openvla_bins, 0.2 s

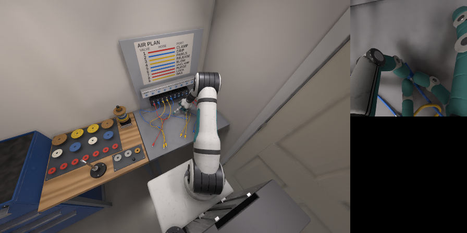R 67 -72 1103, -33 42 85, 76 65 -3, 12, tips 0 -12 130, 94 -30 143, 10 11 132, -10 11 132, -102 -33 139. Base. Camera 820, 0 -64 -77

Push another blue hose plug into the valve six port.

128 120 119 128 128 128 14 128 128 128 128 128 128 128 128 128 128 128 128 128 128 128 128 128 128
